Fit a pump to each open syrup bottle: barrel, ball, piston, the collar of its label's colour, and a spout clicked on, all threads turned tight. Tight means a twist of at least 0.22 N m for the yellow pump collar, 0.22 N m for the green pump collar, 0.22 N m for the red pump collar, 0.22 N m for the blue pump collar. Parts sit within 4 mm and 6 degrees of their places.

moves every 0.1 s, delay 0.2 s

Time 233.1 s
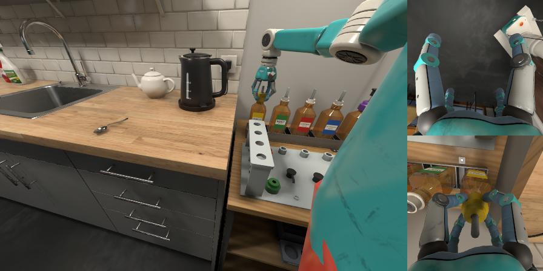C533 R566557412499600500450500587038t500474623i525500623m500526623r474500623e586500343 L369534244500600500568500574126t500573623i573500623m500427623r427500623e383482173 E453533

R500498500500554500500
R500498500500555500500
R500498500501555500500e500502499
R501498499501554500500
R501498499501554501500
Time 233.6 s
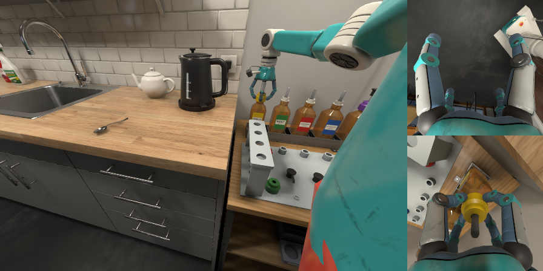C533 R566557412500600500547500588038t500474623i525500623m500526623r474500623e584503343 L369534244500600500568500574126t500573623i573500623m500427623r427500623e383482173 E453533

R500498500500555501500
R500498500500555500500
R500498500500555500500
R500498500501554500500
R500498500501554500500t500509497i488501496m501488496r513501496
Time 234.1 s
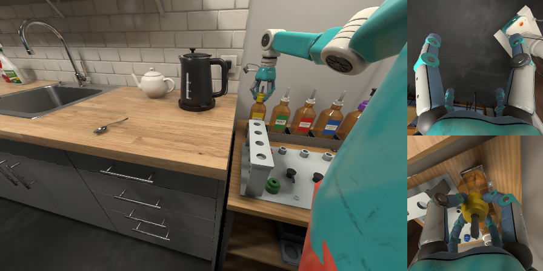C533 R566557412500600500600500507038t500474623i525500623m500526623r474500623e583505342 L369534244500600500568500574126t500573623i573500623m500427623r427500623e383482173 E453533

R500498499500554500500t500503499i496500499m500496499r505500499
R500498499500547501500t500499500i501500500m500501500r499500500
R500498500500510500500t500498500i502500500m500502500r498500500
R501499499500470500500t500497500i503500500m500503500r497500500
R501499499500450500500t500496500i504500500m500504500r496500500
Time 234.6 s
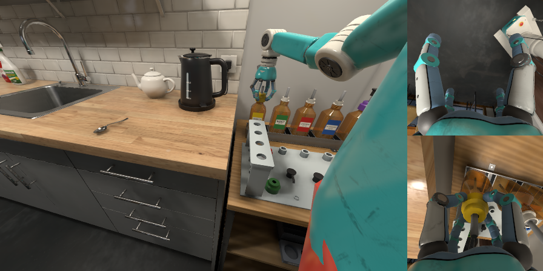C533 R566557412500600500569500427041t500473623i527500623m500528623r472500624e580508342 L369534244500600500568500574126t500573623i573500623m500427623r427500623e383482173 E453533

R501500499500446500500t500495500i505500500m500504500r496500500e507493500
R501499500500445500500
R501499499500446500500i503500500
R500498499500446500500
R501499499500446500500
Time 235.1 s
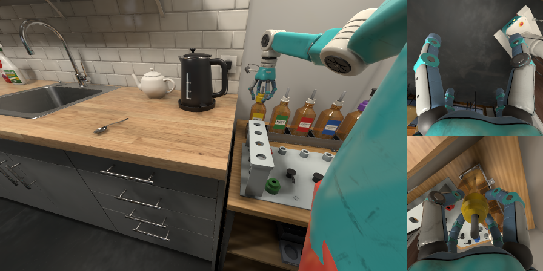C533 R566558412500600500599500511052t500467623i532500623m500533623r468500624e582505342 L369534244500600500568500574126t500573623i573500623m500427623r427500623e383482173 E453533

R501499500500446500500
R501499500500446500500
R500498499500445500500
R500499499500445500500
R501499499500446500500
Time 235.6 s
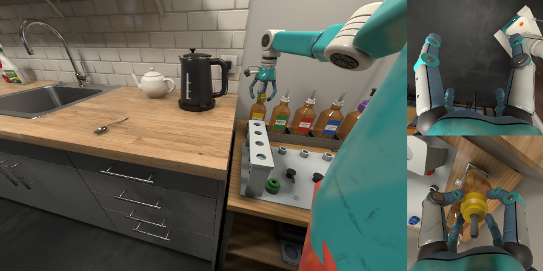C533 R566557413500600500544500590053t500467623i533500623m500533623r467500624e584503342 L369535244500600500568500574126t500573623i573500623m500427623r427500623e383482173 E453533

R501498500500446500500
R501498499500445500500
R501499499500446500500
R501499499500446500500
R501498500500446500500
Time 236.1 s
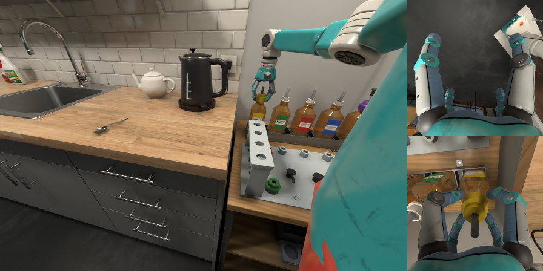C533 R566557412499600500447500585053t500467623i533500623m500533623r467500624e585501343 L369535244500600500568500574126t500573623i573500623m500427623r427500623e383482173 E453533

R500499500500445500500
R500499500500445500500
R500499499500446500500
R501498499500446500500
R501499499500445500500
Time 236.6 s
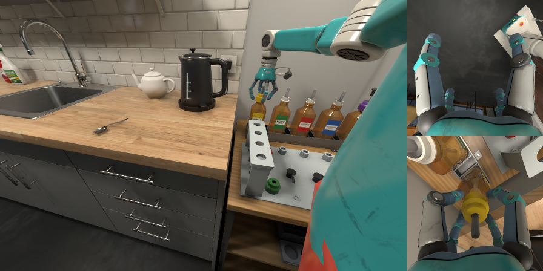C533 R566557413499600500400499501053t500467623i533500623m500533623r467500624e586499343 L369535244500600500568500574126t500573623i573500623m500427623r427500623e383482173 E453533

R501498500500446500500
R501499500500446500500
R501499499500445500500t500504500i496500500m500495500r505500500
R500499499501446500500t500505500i495500500r506500500
R501499499501450500500t500505500i495500500m500495500
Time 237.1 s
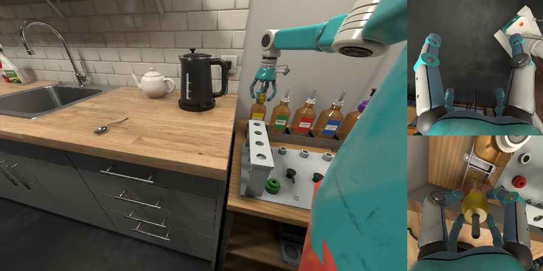C533 R566557413500600499446499416053t500467623i533500623m500533623r467500624e586498344 L369535244500600500568500574126t500573623i573500623m500427623r427500623e383482173 E453533

R501498499500468500500t500505500i495500500m500495500r506500500
R500498500500488500500t500505500i495500500m500495500r506500500
R500499500500498500500t500505500i495500500m500495500r501500499
Rt500503499i496500499m500495499r506500498
R501499499500504500500t500508497i487500495m500486495r514500494
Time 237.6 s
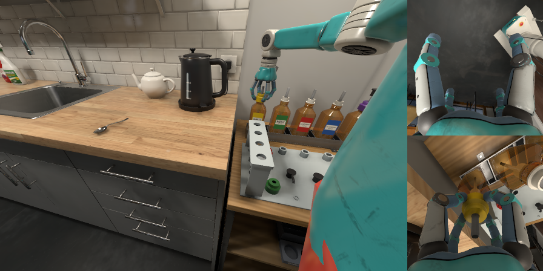C533 R566557413500600500502500400040t500474623i527500624m500527624r474500624e587497343 L369535244500600500568500574126t500573623i573500623m500427623r427500623e383482173 E453533

R501499499500522500500t500512495i482500492m500482492r520500492e501498500
R501499500500542500500i483500493r519500492
R500499500500552500500r518500493
R500499499500554500500
R501499500500555500500
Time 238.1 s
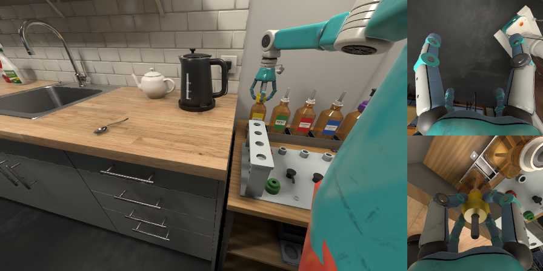C533 R566558413500600500461500408037t500475623i526500623m500526623r475500623e587497344 L369535244500600500568500574126t500573623i573500623m500427623r427500623e383482173 E453533

R501499500500555500500
R500499500500555500500
R500499499501555500500
R500499499501554500500
R500499500500554501500
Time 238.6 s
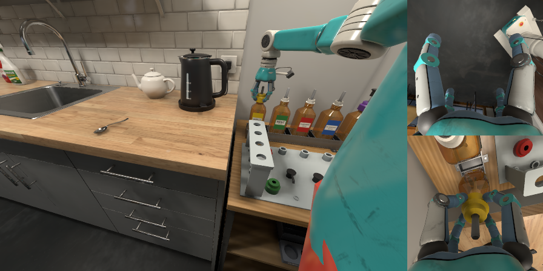C533 R566558413500600499401500484037t500475623i526500623m500526623r475500623e586498343 L369535244500600500568500574126t500573623i573500623m500427623r427500623e383482173 E453533

R500498500500555501500
R500498500500554500500
R500499500500554500500
R500498500501555501500e501501501
R500499500501555500500r517500493
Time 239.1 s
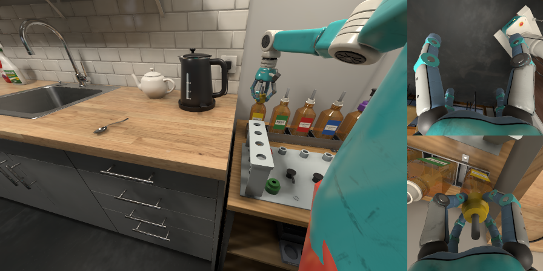C533 R566558412500600499434500575037t500475623i526500623m500525623r475500623e585501343 L369535244500600500568500574126t500573623i573500623m500427623r427500623e383482173 E453533

R501499500500554500500
R500498500500554501500
R500498500500554501500
R500499500500555500500
R500498500501555500500
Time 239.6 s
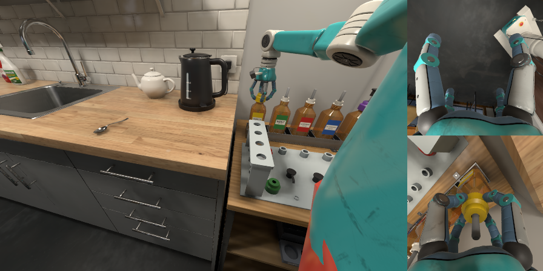C533 R566558413499600500528500596037t500475623i526500623m500526623r475500623e585502343 L369534244500600500568500574126t500573623i573500623m500427623r427500623e383482173 E453533

R500498499501555500500
R501499499500554500500
R501498500500554500500
R500498500501555500500
R500498500501555500500
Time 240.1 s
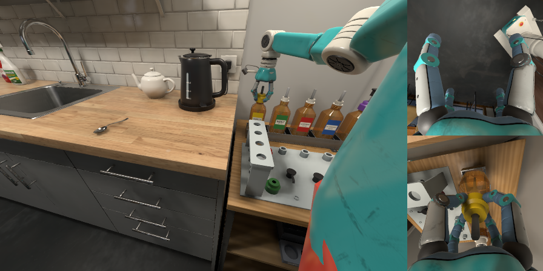C533 R566558412500600500596500527037t500475623i526500623m500526623r475500623e583505342 L369534244500600500568500574126t500573623i573500623m500427623r427500623e383482173 E453533

R501498500500554500500t500509496i488500495m500487495r513500495
R500498500500554501500t500503499i496500499m500496499r505500499
R500498500500547500500t500499500i501500500m500501500r499500500
R500498499500510500500t500498500i502500500m500502500r498500500e502499500
R500499499501469500500t500497500i503500500m500503500r497500500
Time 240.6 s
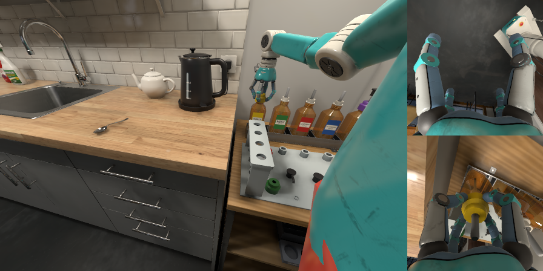C533 R566558413500600500575500434039t500474623i526500623m500526623r474500624e580508342 L369534244500600500568500574126t500573623i573500623m500427623r427500623e383482173 E453533

R502499499501449500500t500496500i504500500m500503500r496500500
R501499499500446500500t500494500i506500500m500505500r494500500
R500499499500446499500i504500500
R500499500500446499500
R501499499500446500500t500499500
